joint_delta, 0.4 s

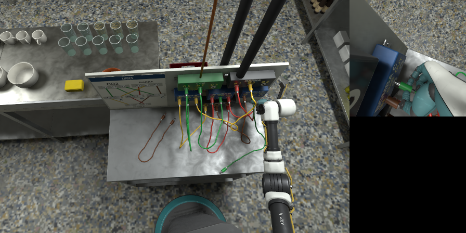R joints 40 26 68 28 -84 104, 624 -424 1012, 56 58 -59, -2 -71 -70, 3, tips 19 33 106, 18 58 107, 6 45 62, -10 44 56, -23 42 51. Torso joints 444. Base. Camera 271 55 2003, 35 -8 -93, -24 -97 -1

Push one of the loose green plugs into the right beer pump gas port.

R514498489493486507497t500509495i502490494m500500500r500500500l500500500 B500500500
